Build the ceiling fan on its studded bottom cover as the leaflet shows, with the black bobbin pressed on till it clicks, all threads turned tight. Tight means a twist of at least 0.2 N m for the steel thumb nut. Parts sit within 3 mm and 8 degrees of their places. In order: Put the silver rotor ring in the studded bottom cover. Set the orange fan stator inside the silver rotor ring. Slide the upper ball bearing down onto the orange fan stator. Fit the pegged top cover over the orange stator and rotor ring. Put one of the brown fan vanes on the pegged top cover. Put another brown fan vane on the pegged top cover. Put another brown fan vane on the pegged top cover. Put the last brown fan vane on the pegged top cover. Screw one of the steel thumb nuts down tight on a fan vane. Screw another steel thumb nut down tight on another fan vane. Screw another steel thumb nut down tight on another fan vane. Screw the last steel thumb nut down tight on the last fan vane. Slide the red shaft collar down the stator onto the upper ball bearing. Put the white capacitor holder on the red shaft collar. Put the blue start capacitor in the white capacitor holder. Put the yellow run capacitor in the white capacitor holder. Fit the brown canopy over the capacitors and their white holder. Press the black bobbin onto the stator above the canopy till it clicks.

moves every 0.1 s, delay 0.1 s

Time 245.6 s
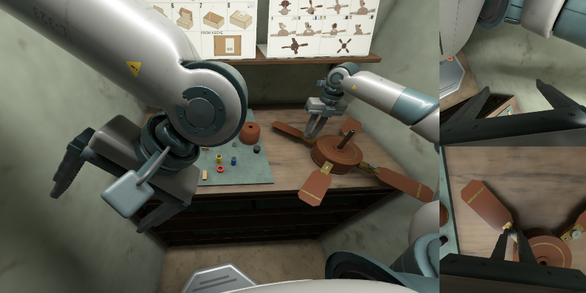C547 R601629381500600500598500479024e642568307 L449573276430570489429432517128e423489303

R499499499500577500500
R499499499500577500500
R499499499500576500500
R499499499500576500500
R499499499500575500500
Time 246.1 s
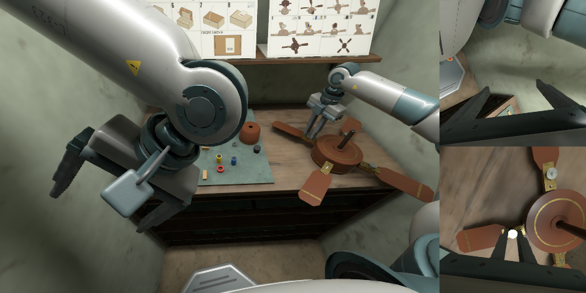C547 R601628381499600500532500405024e643568307 L450573276430570489429432517128e423489303

R499499499500569500500
R499499499500559500514e498499503
R499499499500539500500
R499498499500522500500
hold
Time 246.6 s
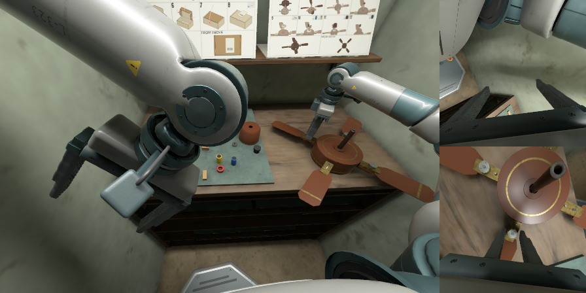C547 R601629381500600501447500415038e642569307 L450573276430570489429432517128e423489303

R500498499500499500500
R500499499500477500500
R499499499500454500500
R499499499500436500500
R499498499500428500500
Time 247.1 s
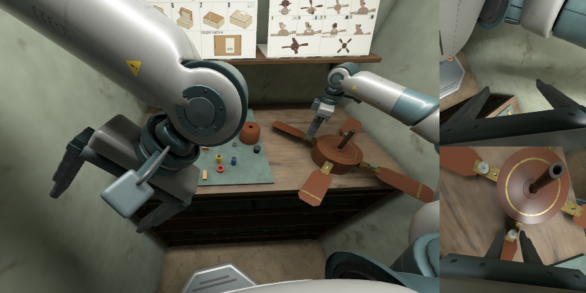C547 R601629381500600500457500410038e643568307 L450573276430570489429432517128e423489303

R499498499501425500500
R499498498501424500500
R499498498501424500500
R499499498500424500500
R499499499500424500500e499496502
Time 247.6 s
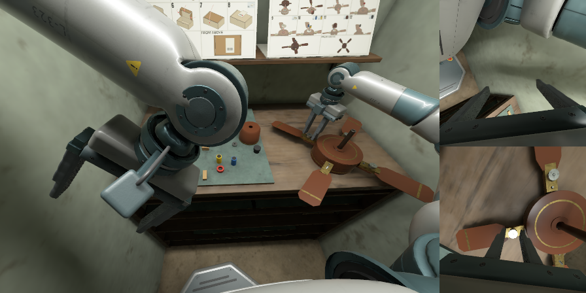C547 R601629381499600500553501415038e643568306 L450573276430570489429432517128e423489303

R499499499500424500500
R499498499500424500500
R499498498500424500500
R499498498500423500500
R499498499500423500500
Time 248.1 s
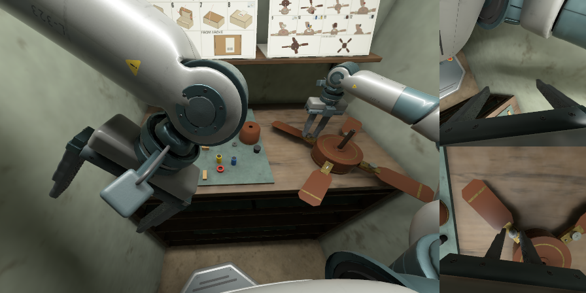C547 R601628381499600499600501501038e642567307 L450573276430570489429432517128e423489303

R500498499500423500500
R500498499500424500500
R500499499500424501500
R499499499500424501500
R499499499500424500500e500497500
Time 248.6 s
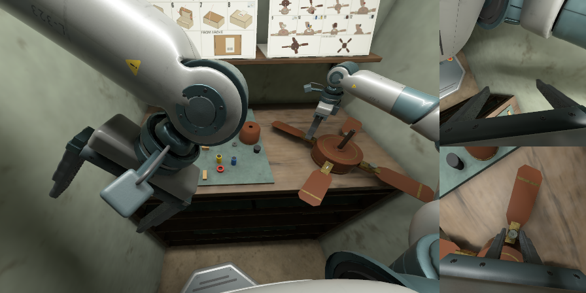C547 R601628381500600499549501587038e642567307 L450573276430570489429432517128e423489303

R499498499500424500500
R499498499500424500500
R499498499500424500500
R499499498500424500500
R500499498500424500500
